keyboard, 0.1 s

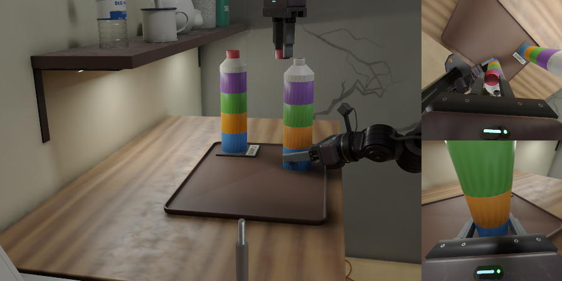R 198 358 1095, -77 28 57, 60 0 80, 68. L 158 106 1055, 0 100 1, -36 -1 93, 32. Base. Camera 393, -1 28 96, 100 3 0

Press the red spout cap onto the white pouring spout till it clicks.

R> x9 L> d11 r2 w10 x9
